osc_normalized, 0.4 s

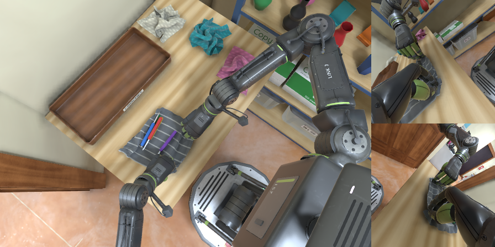R 383 -87 35, 15 8 -98, 8 99 9, 0, tips 15 43 123, 21 54 125, 4 52 125, -13 49 122, -28 50 110. L 378 74 15, -1 -7 -100, 1 100 -7, 0, tips 15 -45 122, 21 -54 125, 4 -53 124, -13 -50 122, -28 -52 109. Base. Camera 295 96 933, 14 -21 -97, -81 -59 1

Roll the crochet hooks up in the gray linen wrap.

[0.000, 0.015, 0.009, 0.000, 0.000, 0.000, 1.00, 0.000, 0.000, 0.000, 0.000, 0.000, 0.000, 0.000, 0.000, 0.000, 0.000, 0.000, 0.000, 0.000, 0.000, 0.000, 0.007, -0.005, 0.033, 0.000, 0.000, 0.000, 1.00, 0.000, 0.000, 0.000, 0.000, 0.000, 0.000, 0.000, 0.000, 0.000, 0.000, 0.000, 0.000, 0.000, 0.000, 0.000, 0.000, 0.000, 0.000]
